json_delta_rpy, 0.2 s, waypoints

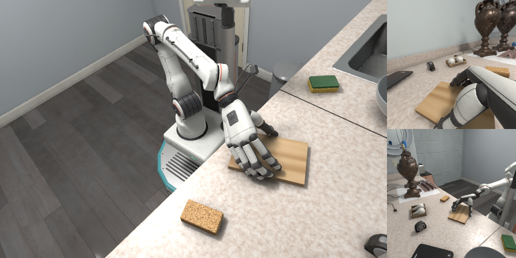R 188 488 31, -24 66 -72, 87 46 14, 126, tips 25 -8 178, 30 131 180, 7 148 177, -19 154 171, -40 150 143. Camera 624 625 671, -44 -47 -76, -63 77 -12

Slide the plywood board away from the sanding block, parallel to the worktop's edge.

{"arm": {"position": {"x": -13.0, "y": 1.0, "z": -3.4}, "rotation": {"roll": -0.2, "pitch": 1.0, "yaw": 7.2}, "grip": 0.82, "thumb": {"thumb_x": -6.7, "thumb_y": 13.8, "thumb_z": 2.5}, "index": {"index_x": 0.0, "index_y": 1.0, "index_z": 0.0}, "middle": {"middle_x": -0.5, "middle_y": -13.7, "middle_z": 1.6}, "ring": {"ring_x": 1.1, "ring_y": -4.2, "ring_z": 1.5}, "little": {"little_x": -0.1, "little_y": -1.5, "little_z": 0.8}}}
